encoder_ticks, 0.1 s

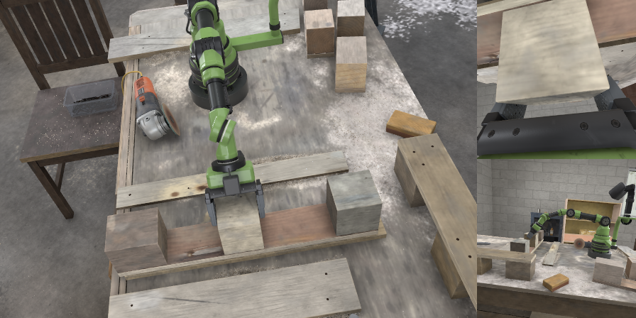R joints -1 76 35 -12 42 171, 549 9 116, 54 0 -84, 0 100 0, 89. Camera 1136 49 921, -68 -2 -74, 11 99 -13
2035,2912,2449,1913,2527,3991,89

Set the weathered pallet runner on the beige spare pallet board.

2035,2901,2460,1914,2527,3990,79
